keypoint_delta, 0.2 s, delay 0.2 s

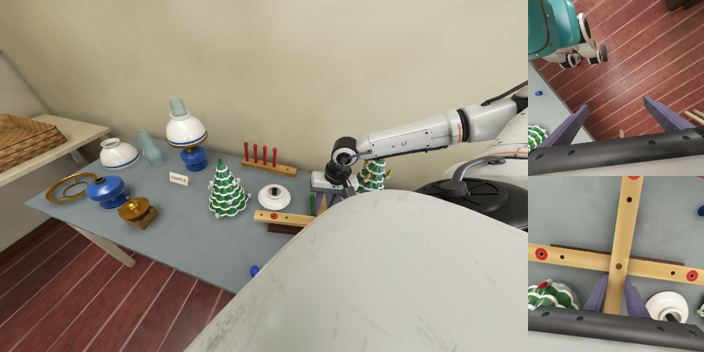R 209 522 375, 0 100 0, -99 0 14, 36. L -374 247 -138, 0 100 0, -70 0 -72, 128. Base. Head -46 43. Camera 607, 0 68 73, 100 0 0

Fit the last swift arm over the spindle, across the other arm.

R500507500464501505535501495 L500500500 B500500500
